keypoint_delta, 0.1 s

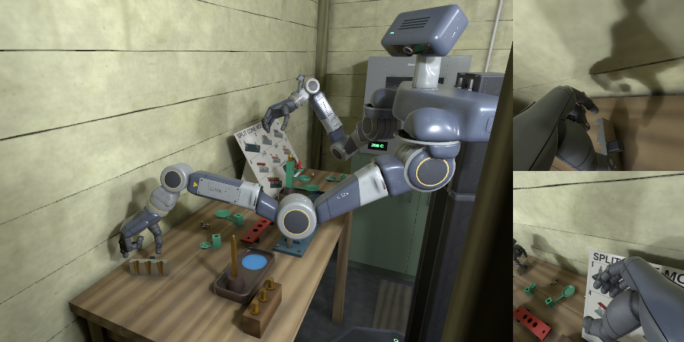R 68 266 1231, -17 71 -69, -97 0 23, 44, tips 15 17 124, 21 76 126, 4 77 126, -12 77 122, -27 79 109. L -309 485 727, 0 100 0, 99 0 17, 45, tips 15 -6 124, 15 -88 125, 6 -43 74, -10 -40 66, -22 -39 60. Base. Camera 547, 0 34 94, 100 1 0

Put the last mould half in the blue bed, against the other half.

R500500500505500499496500501t500500500i500500500m500501500r500500500l500500500 L499502499t500500500i500500500m500500500r500500500l500499500
